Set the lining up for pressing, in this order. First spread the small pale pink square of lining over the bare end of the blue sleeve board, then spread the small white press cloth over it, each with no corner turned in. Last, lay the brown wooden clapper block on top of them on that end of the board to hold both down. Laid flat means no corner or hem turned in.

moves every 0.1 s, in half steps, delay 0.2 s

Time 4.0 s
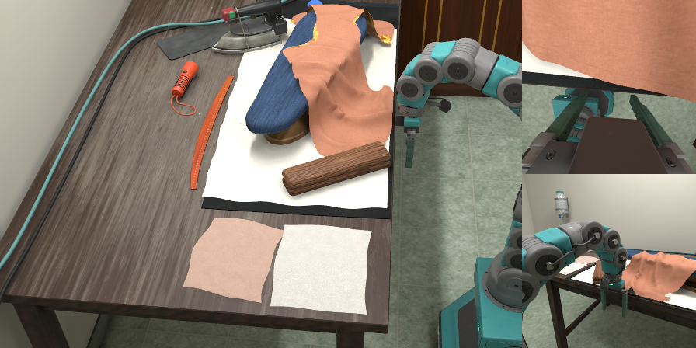C542 R572836624500600500515500599080e626764598

hold
R500494500
R500482500e500482500
R500468500e500466500
R501454502e500456500
R501446502e500454500
R500448500e500456500
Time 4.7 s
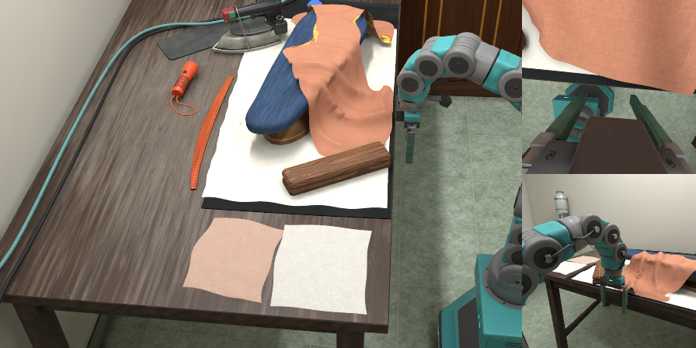C542 R572831624500600500515500599080e626760598

R500460500e500460500
R500462500e500460500
R500458500e500458500
R500460500e500458500
R501470502e501462502
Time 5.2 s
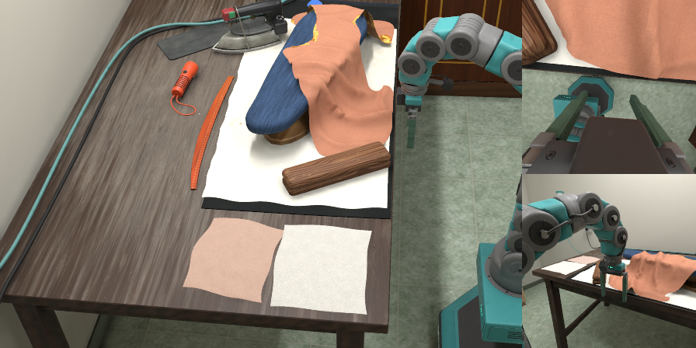C542 R572818624500600500515500599080e626748598

Re501478502
hold
R500498500
hold
hold
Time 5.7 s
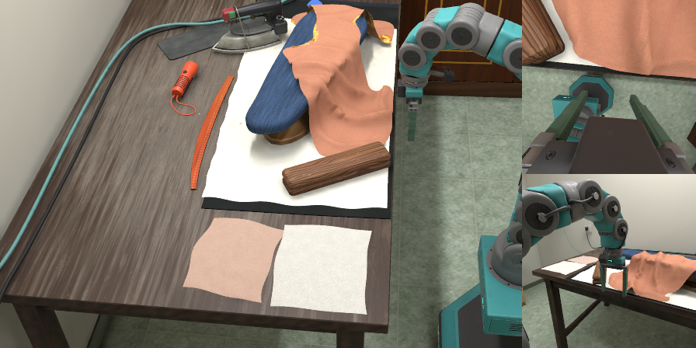C542 R572814624500600500515500599080e626741598

R491480494500502504500
R481458486502502511500
R470434479504504517500
R458420472505504523500
R442422461505504526500
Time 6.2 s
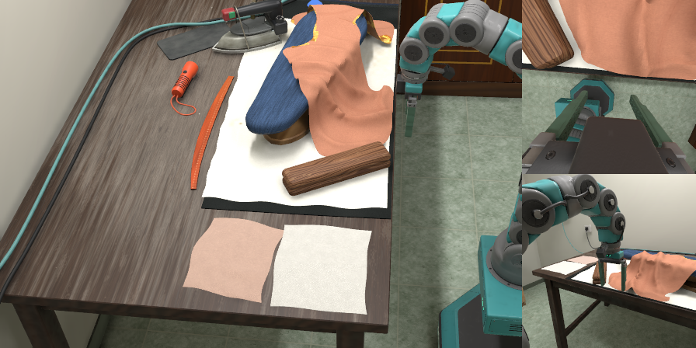C542 R569807622495600501517500599080e626740596

R428434451505506526496
R417464442504504521500
R413488435502504518492
R409502433503504515500
R407506434504502517497
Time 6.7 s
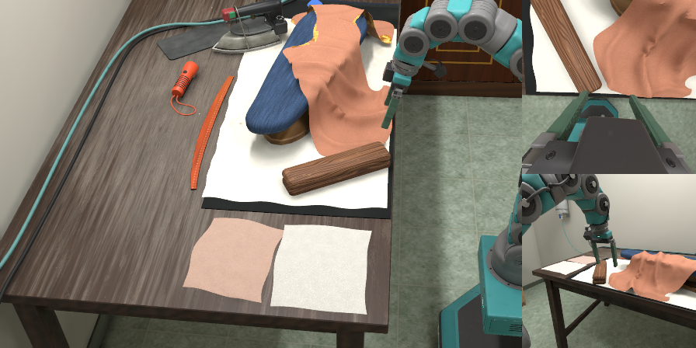C542 R551791609475597506521499598074e625736587

R409510433503502515500
R410508434503504515500
R410508434504502517500
R410506434502502518494
R410508432501502516500
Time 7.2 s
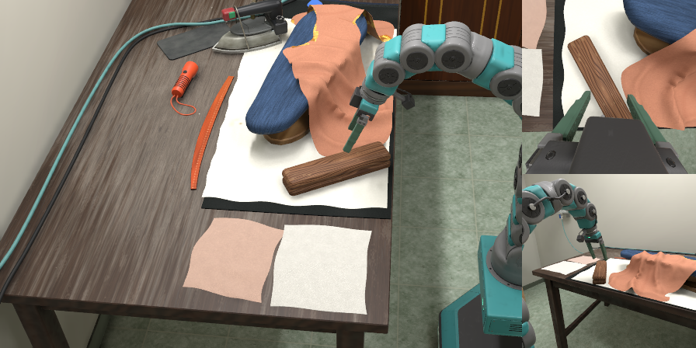C542 R526793590464593510524499597069e612738574

R410508434503502515497
R410506434504502517500
R410508434502504518500
R412510433501502516500
R412508433503502515495
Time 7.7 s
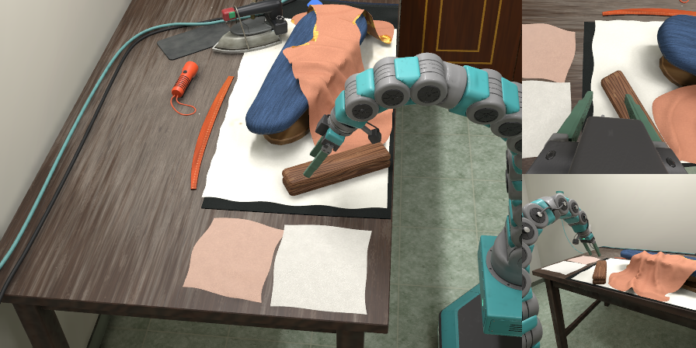C542 R499796570452586515527499596060e593745559

R410514434503502515500
R413520435501500513500
R420530440501500509500
R426534445
R442532459
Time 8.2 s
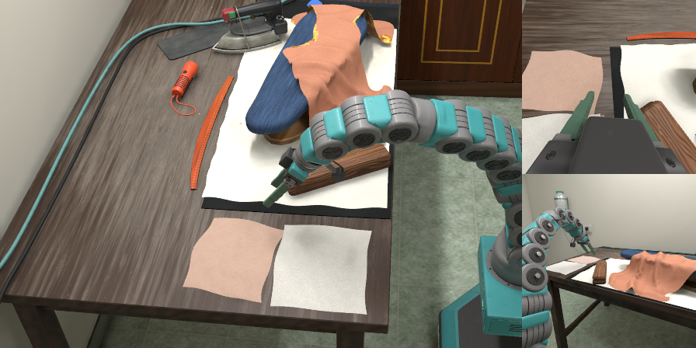C542 R478800553445581518529499596055e578753551

R463524472
R482510488
R496502498
hold
R503498501498500501500
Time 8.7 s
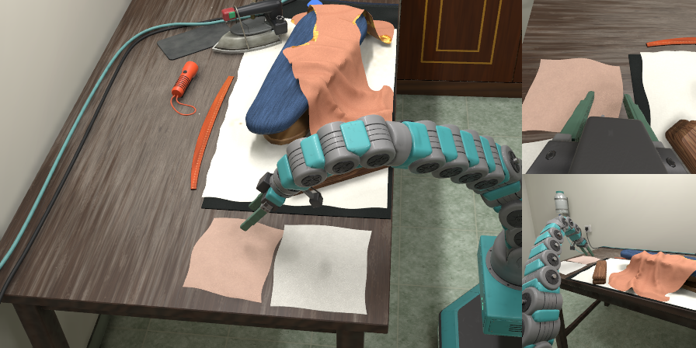C542 R467806544443580518529499596055e564763548

R501500502
R500510500
R497522499
R496530498
R496532498
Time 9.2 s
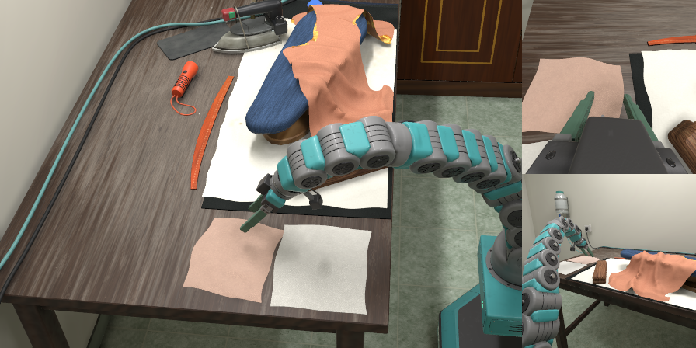C542 R467808544443580517529500596055e565763548

R500528500
R503520501
R502508499
hold
hold
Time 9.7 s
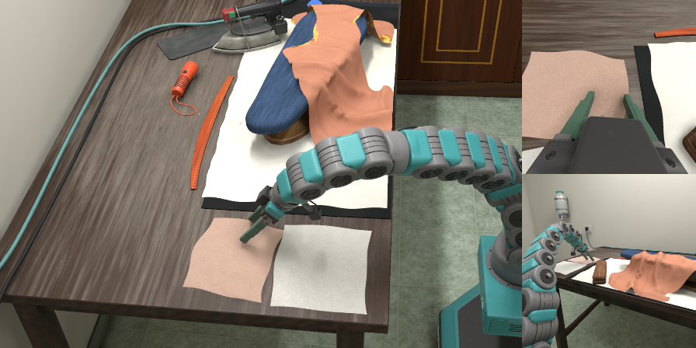C542 R466816544443580517529500596055e565765545

hold
hold
hold
R504496502
hold
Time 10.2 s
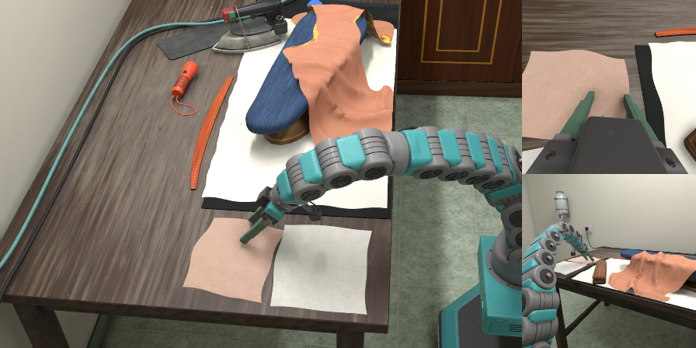C542 R466816544443580517529500596055e565765545

hold
hold
R501500502
R501502502
R501506502
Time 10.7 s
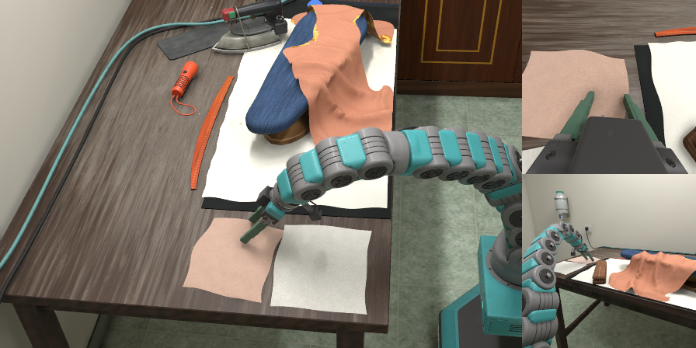C542 R466816544443580517529500596055e566765545

R503506501
R504504502500500500493
hold
R502506503499502498490
R503506505499502498490
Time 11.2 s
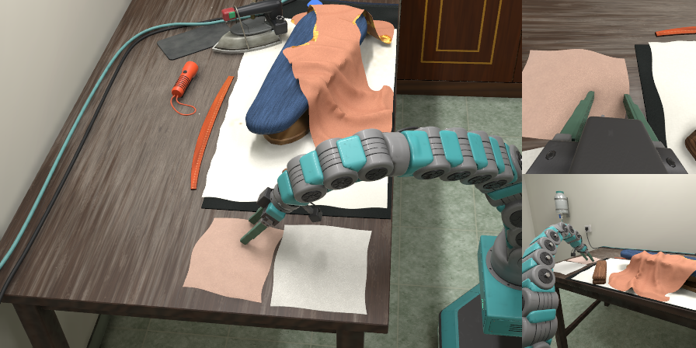C542 R466817544442580517529500596055e566765545

R503506505500500500490
R503506505500500500490
R502506506499500498490
R502506506499500498490
hold
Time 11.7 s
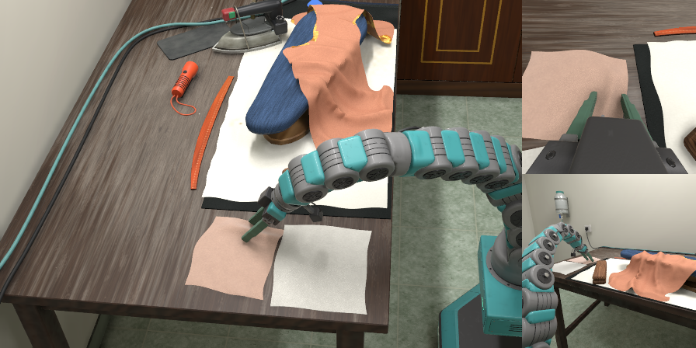C542 R466817544442580518529500596045e567765545

R501506502499500498490
R502504503499500498490
R502504503499500498490
R502504503499500498490
R500504504500500500490
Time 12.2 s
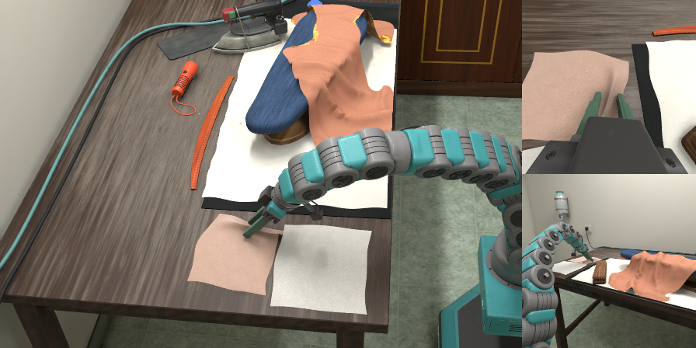C542 R467817545442580518529500596026e567765545

R500504504500500500490
R502504506499500498490
hold
R502504503500500500491
R501504502500500500492
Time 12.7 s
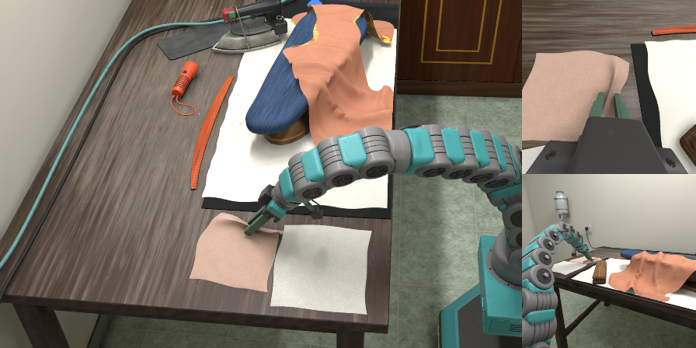C542 R467817546443580517529500596016e567764546

R501504502
R501504502499500498495
hold
hold
hold
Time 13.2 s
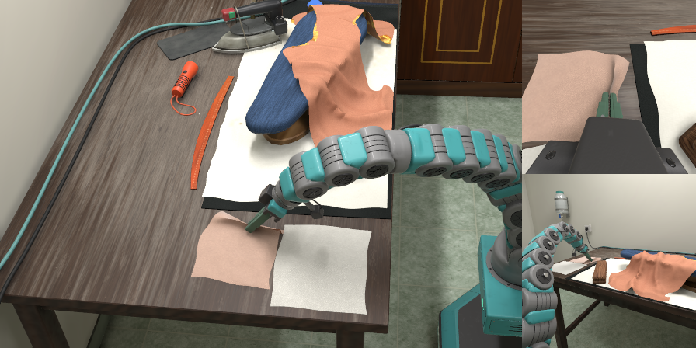C542 R467817546443580518530500596002e567764546

hold
R494490516
R486476533500500500500
R478458550
R475448561501502502500
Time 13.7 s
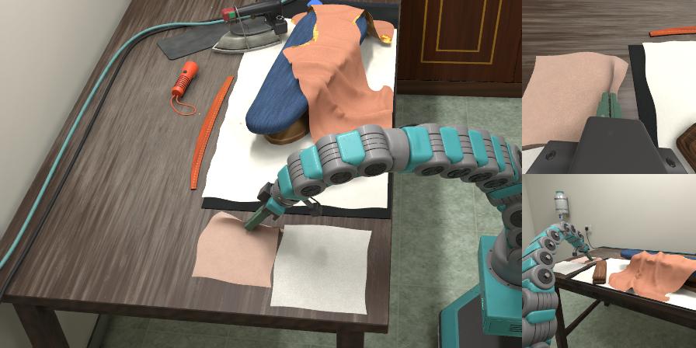C542 R466815548443580518530500596002e566764547

R470440567
R472440571
R478440573500502504500
R490438576502504506500e474506545
R502442580502508506500e490494535
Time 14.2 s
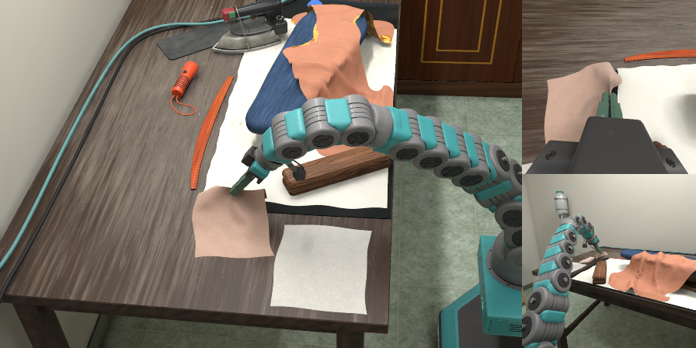C542 R458801565443580519531500595002e556765561

R514444581504510507500
R527446582504510507500
R533448584503512505500
R535450584503512505500
R534458583503510505500
